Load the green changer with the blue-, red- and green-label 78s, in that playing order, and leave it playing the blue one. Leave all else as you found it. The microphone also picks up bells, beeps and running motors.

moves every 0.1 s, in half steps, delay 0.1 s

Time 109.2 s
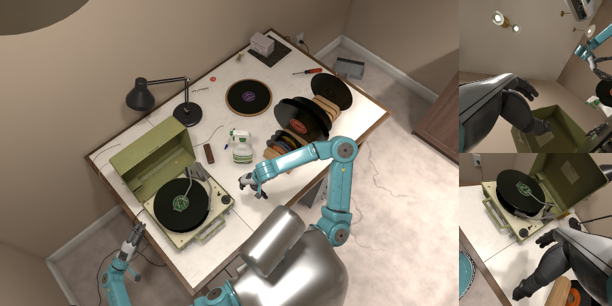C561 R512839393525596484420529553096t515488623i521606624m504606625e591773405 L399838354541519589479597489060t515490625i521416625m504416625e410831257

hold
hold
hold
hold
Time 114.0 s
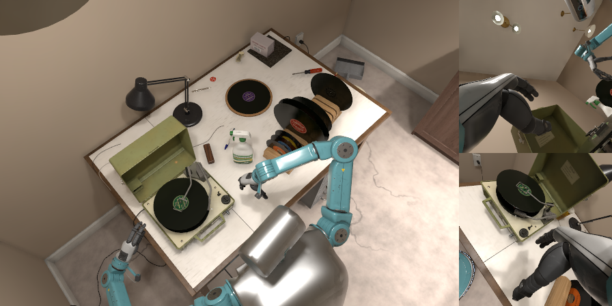C561 R512839393525596484420529553096t515488623i521606624m504606625e591773405 L399838354541519589479597489060t515490625i521416625m504416625e410831257

hold
hold
hold
hold
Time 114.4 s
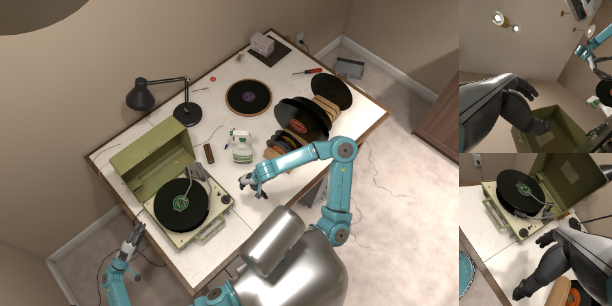C561 R512839393525596484420529553096t515488623i521606624m504606625e591773405 L399838354541519589479597489060t515490625i521416625m504416625e410831257

hold
hold
hold
hold
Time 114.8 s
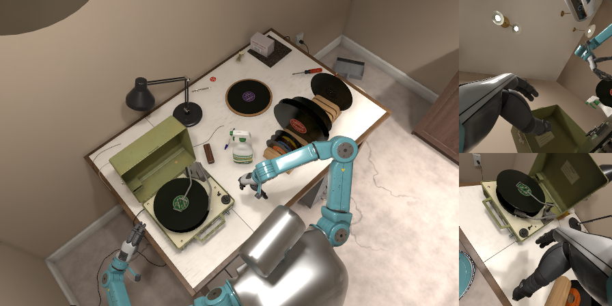C561 R512839393525596484420529553096t515488623i521606624m504606625e591773405 L399838354541519589479597489060t515490625i521416625m504416625e410831257

hold
hold
hold
hold
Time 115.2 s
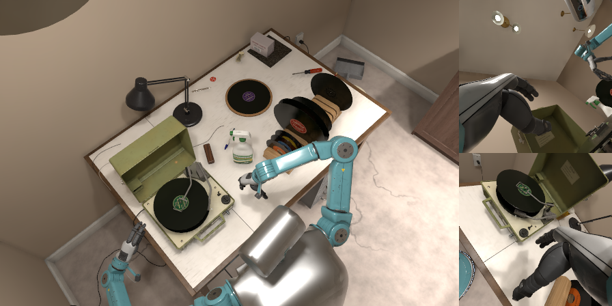C561 R512839393525596484420529553096t515488623i521606624m504606625e591773405 L399838354541519589479597489060t515490625i521416625m504416625e410831257

hold
hold
hold
hold
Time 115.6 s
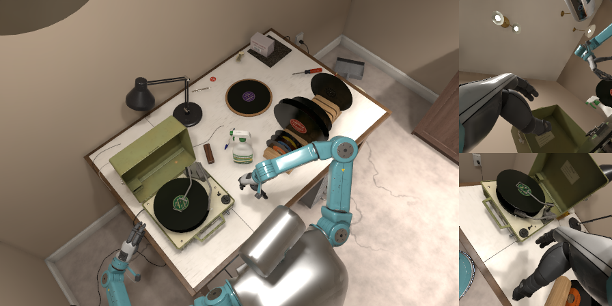C561 R512839393525596484420529553096t515488623i521606624m504606625e591773405 L399838354541519589479597489060t515490625i521416625m504416625e410831257

hold
hold
hold
hold
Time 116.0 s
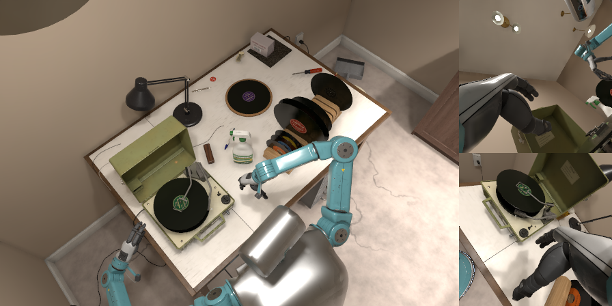C561 R512839393525596484420529553096t515488623i521606624m504606625e591773405 L399838354541519589479597489060t515490625i521416625m504416625e410831257

hold
hold
hold
hold
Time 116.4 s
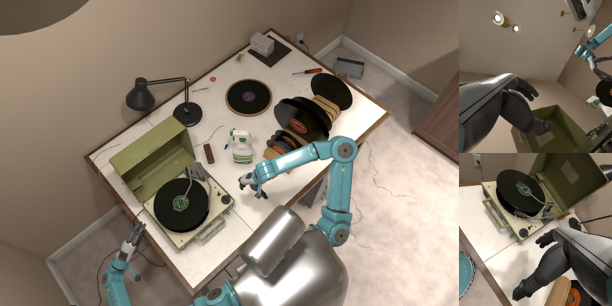C561 R512839393525596484420529553096t515488623i521606624m504606625e591773405 L399838354541519589479597489060t515490625i521416625m504416625e410831257

hold
hold
hold
hold
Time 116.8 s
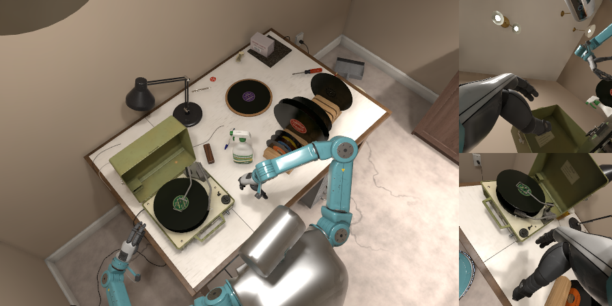C561 R512839393525596484420529553096t515488623i521606624m504606625e591773405 L399838354541519589479597489060t515490625i521416625m504416625e410831257

hold
hold
hold
hold
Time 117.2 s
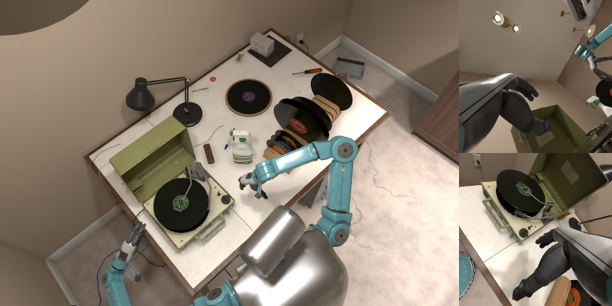C561 R512839393525596484420529553096t515488623i521606624m504606625e591773405 L399838354541519589479597489060t515490625i521416625m504416625e410831257

hold
hold
hold
hold
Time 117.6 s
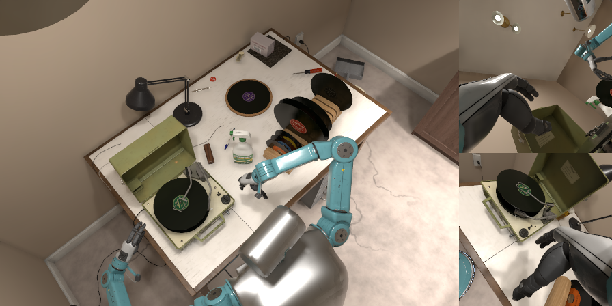C561 R512839393525596484420529553096t515488623i521606624m504606625e591773405 L399838354541519589479597489060t515490625i521416625m504416625e410831257

hold
hold
hold
hold
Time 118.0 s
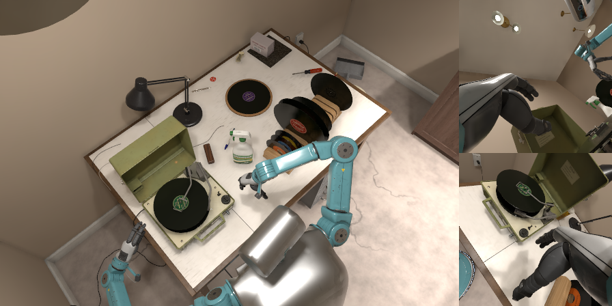C561 R512839393525596484420529553096t515488623i521606624m504606625e591773405 L399838354541519589479597489060t515490625i521416625m504416625e410831257

hold
hold
hold
hold
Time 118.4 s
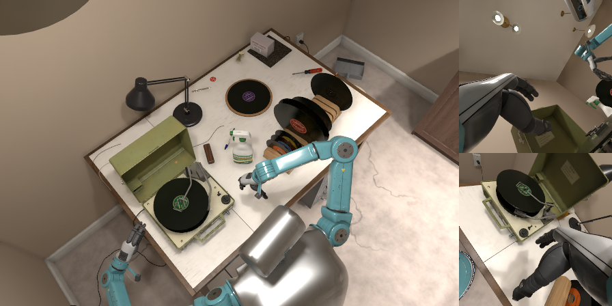C561 R512839393525596484420529553096t515488623i521606624m504606625e591773405 L399838354541519589479597489060t515490625i521416625m504416625e410831257

hold
hold
hold
hold
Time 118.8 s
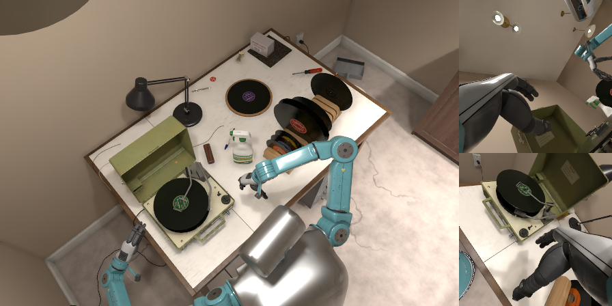C561 R512839393525596484420529553096t515488623i521606624m504606625e591773405 L399838354541519589479597489060t515490625i521416625m504416625e410831257

hold
hold
hold
hold
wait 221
done
